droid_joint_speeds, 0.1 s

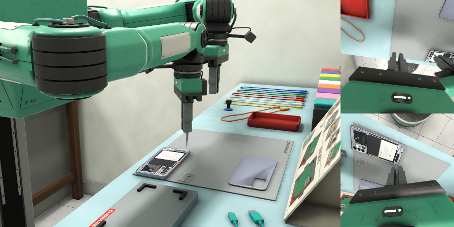R joints 88 16 -88 103 -91 92 55, 506 27 71, 0 0 -100, -52 85 0, 8. L joints 101 47 -94 114 99 -91 66, 521 199 131, -1 0 -100, -1 -100 0, 8. Torso joints 524. Base. Camera 807 -786 337, -38 89 -26, 92 39 0

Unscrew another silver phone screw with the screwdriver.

[0.01, 0.00, 0.03, 0.00, 0.02, 0.02, 2.24, 1.00, 0.01, 0.00, 0.01, -0.01, 0.01, -0.01, 0.00, 0.92, -0.008, 0.000, 0.000, 0.00]
